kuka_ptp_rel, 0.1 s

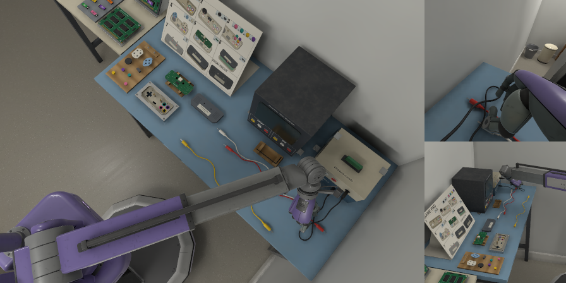R joints 31 84 262 141 95 -25, 603 -506 46, 16 -48 -86, -99 -11 -12, 8, tips 18 28 104, 18 67 105, 7 36 87, -9 31 78, -18 32 70. Torso joints 607. Base. Camera 370 -277 1056, 22 21 -95, 64 -77 -2

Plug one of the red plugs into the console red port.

PTP_REL {A1 0.75, A2 0.72, A3 3.2, A4 0.62, A5 -0.06, A6 -1.94}
